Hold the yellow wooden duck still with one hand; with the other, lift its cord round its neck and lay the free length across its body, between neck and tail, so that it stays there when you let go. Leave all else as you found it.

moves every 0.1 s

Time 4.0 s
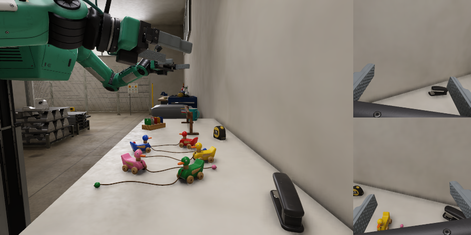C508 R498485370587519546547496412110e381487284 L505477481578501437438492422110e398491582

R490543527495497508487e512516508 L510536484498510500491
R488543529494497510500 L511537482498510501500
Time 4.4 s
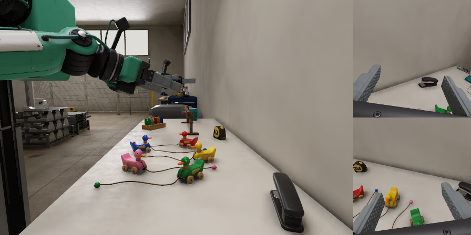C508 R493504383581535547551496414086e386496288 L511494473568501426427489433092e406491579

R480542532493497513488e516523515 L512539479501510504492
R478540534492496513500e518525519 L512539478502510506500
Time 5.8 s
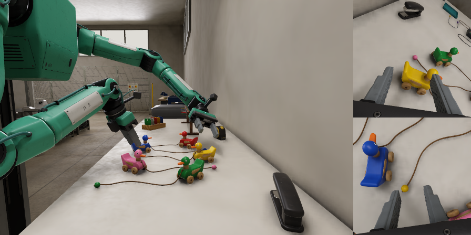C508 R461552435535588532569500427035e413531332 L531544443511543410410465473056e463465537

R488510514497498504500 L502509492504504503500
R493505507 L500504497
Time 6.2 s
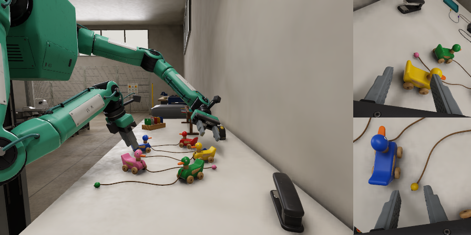C508 R459554438532589531570500428035e414533336 L531546442508545411410464474056e465465532

hold
L499499499500500500500
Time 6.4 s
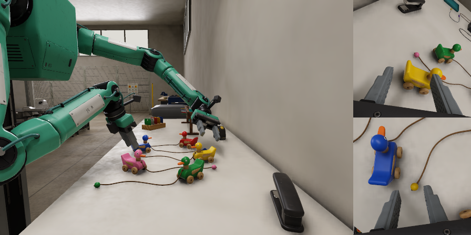C508 R459554438532589531570500428035e414532336 L531546441508545411410464474056e465465531

hold
hold
L498498500
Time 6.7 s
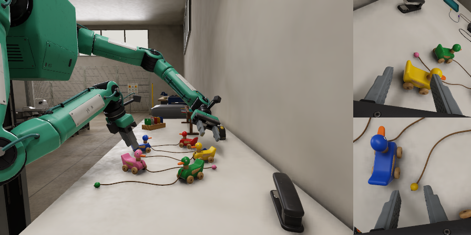C508 R459554438532589531570500428035e414532336 L531546441508545411410464474056e465465531

R498498500
L498498500
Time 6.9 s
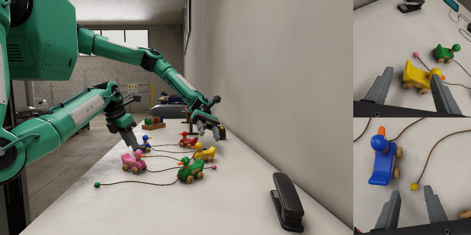C508 R459554438532589531570500428035e414532336 L531546441508545411410464474056e465465532

hold
hold
hold
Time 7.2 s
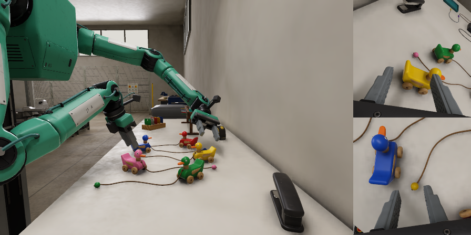C508 R459554438532589531570500428035e414532336 L531546441508545411410464474056e465465532

R501504501 L500502495
R502508502500500501500 L501506489500500500492
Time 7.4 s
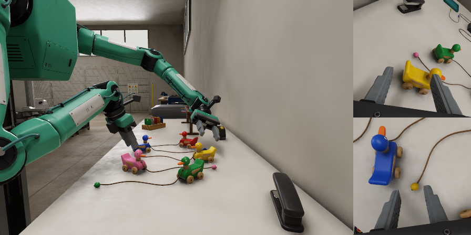C508 R459555438532589531570500428035e414532336 L531546441508545411410464474056e465465531

R503511502 L501509486
R504512502 L502509485500500500492
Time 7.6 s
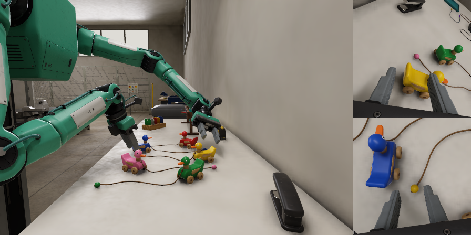C508 R460557439531590531570501428035e414533336 L532548438508545411410464474048e466467528

R503511502499500500500 L501508485e504508480
R502510502499500500496 L501507487500500500493e504506481
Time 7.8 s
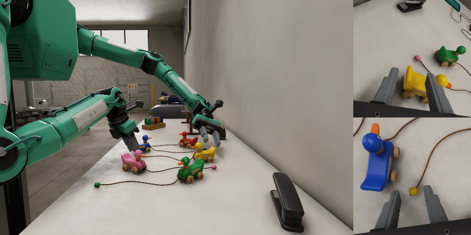C508 R461560439531590531570500428035e414533337 L532551434508545411410464474041e467469524

R502509502 L501506489e502509485
R502509503500500500496 L500505491501500500466
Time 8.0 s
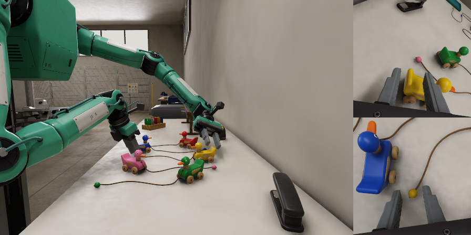C508 R461562439531590530570500428031e414533337 L533552432507545411410464474034e467471521

R502507503 L500502495
R501505502
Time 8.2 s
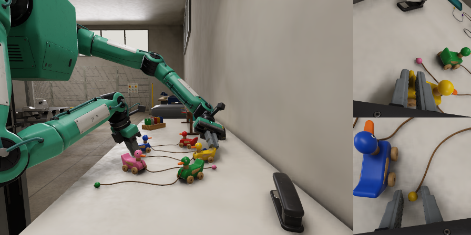C508 R462564440531590530570500428027e414533337 L533553430507546411410464474011e467471520

R500502501
hold
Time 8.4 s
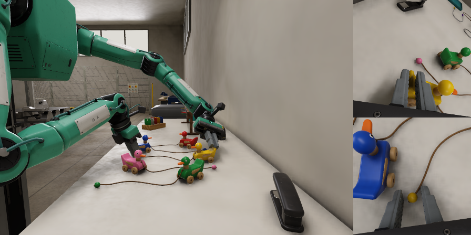C508 R462564440531590530570500428027e414533338 L533553430507546411410464474011e467471520

R500500500500500500473
hold
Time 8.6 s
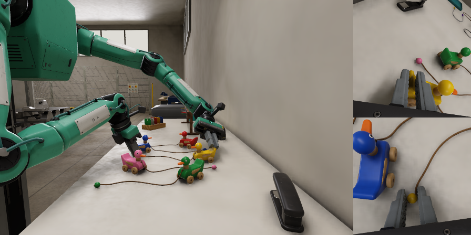C508 R462564440531590530570500428013e414533337 L533553430507546411410464474011e467471520

hold
hold
